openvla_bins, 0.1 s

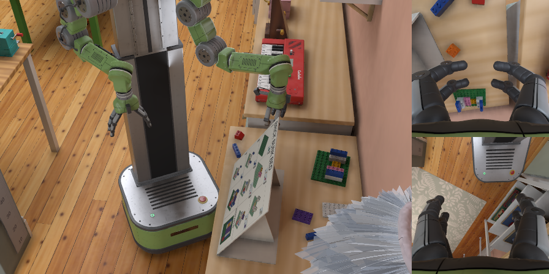R -294 -42 1916, 2 74 68, 93 -26 25, 126, tips 18 -74 147, 18 74 147, -18 74 147, -18 -74 147. L 268 -63 1913, 3 73 68, 39 -64 67, 41, tips 19 28 131, 18 -29 130, -18 -28 131, -18 28 131. Base. Camera 2109, -2 -73 -68

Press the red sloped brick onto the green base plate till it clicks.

128 128 128 128 128 128 255 128 128 128 128 128 128 128 128 128 128 128 128 111 130 139 128 129 129 83 128 128 128 128 128 128 128 128 128 128 128 128 128 128 128
